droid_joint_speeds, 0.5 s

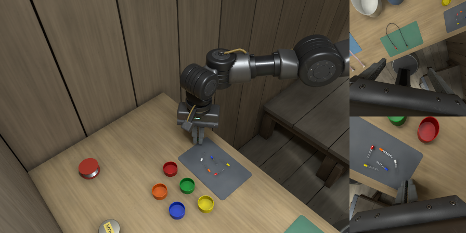R joints 74 7 6 17 -48 -91 -37, 732 -281 844, 1 6 -100, 98 -22 0, 5. L joints 151 -1 -136 107 -29 47 -162, 454 57 1092, 0 0 -100, 0 -100 0, 110. Torso joints 665. Camera 806 268 1531, -1 -69 -73, -100 7 -5

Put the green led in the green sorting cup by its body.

[0.01, -0.17, 0.27, 0.08, 0.00, 0.22, 0.33, 0.94, 0.00, 0.00, 0.00, 0.00, 0.00, 0.00, 0.00, 0.00, 0.000]
